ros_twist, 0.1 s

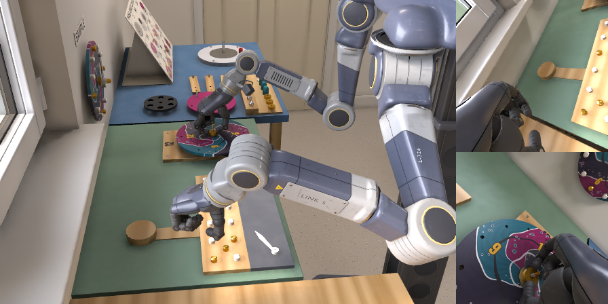R 470 -214 29, -1 0 -100, 95 30 -1, 9, tips 17 29 107, 18 63 108, 7 43 65, -9 41 58, -21 41 52. L 447 365 140, 0 0 -100, -85 53 0, 12, tips 17 -28 107, 18 -66 108, 6 -43 74, -10 -40 66, -22 -39 60. Base. Camera 358 1080 760, 4 -85 -52, -100 -5 -1

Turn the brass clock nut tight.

right_twist: {linear: {x: -0.007, y: -0.004, z: -0.001}, angular: {x: 0.01, y: -0.02, z: -1.86}}
right_gripper: {position: 0.000}
right_thumb: {thumb_x: 0.000, thumb_y: 0.000, thumb_z: 0.000}
right_index: {index_x: 0.000, index_y: 0.000, index_z: 0.000}
right_middle: {middle_x: 0.000, middle_y: 0.000, middle_z: 0.000}
right_ring: {ring_x: -0.009, ring_y: 0.007, ring_z: -0.007}
right_little: {little_x: 0.000, little_y: 0.000, little_z: 0.000}
left_twist: {linear: {x: 0.000, y: 0.000, z: 0.000}, angular: {x: 0.00, y: 0.00, z: 0.00}}
left_gripper: {position: 0.012}
left_thumb: {thumb_x: 0.000, thumb_y: 0.000, thumb_z: 0.000}
left_index: {index_x: 0.000, index_y: 0.000, index_z: 0.000}
left_middle: {middle_x: 0.000, middle_y: 0.000, middle_z: 0.000}
left_ring: {ring_x: 0.000, ring_y: 0.000, ring_z: 0.000}
left_little: {little_x: 0.000, little_y: 0.000, little_z: 0.000}
cmd_vel: {linear: {x: 0.000, y: 0.000}, angular: {z: 0.00}}
